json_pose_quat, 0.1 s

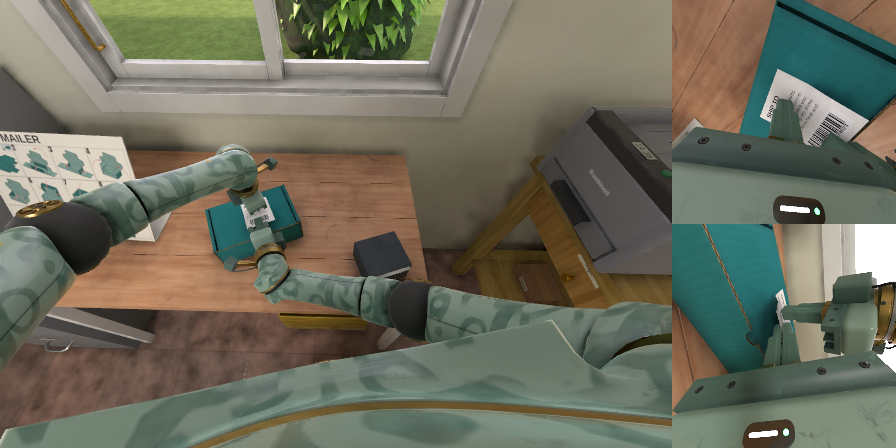R 520 124 103, 94 23 -26, 25 6 97, 0. L 590 140 94, 27 7 -96, -87 -40 -28, 0. Base. Head -10 56. Camera 107 -12 671, 55 -10 -83, -17 -98 0
{"right": {"position": [0.520, 0.124, 0.103], "rotation": [0.375, 0.491, 0.624, 0.479], "gripper": 0.000}, "left": {"position": [0.590, 0.140, 0.094], "rotation": [0.106, -0.831, 0.538, -0.095], "gripper": 0.000}, "base": [0.000, 0.000, 0.000], "head": [-0.176, 0.983]}

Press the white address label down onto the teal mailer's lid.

{"right": {"position": [0.519, 0.125, 0.104], "gripper": 0.010}, "left": {"position": [0.591, 0.140, 0.084], "rotation": [0.104, -0.831, 0.538, -0.094]}, "base": [0.000, 0.000, -0.001]}
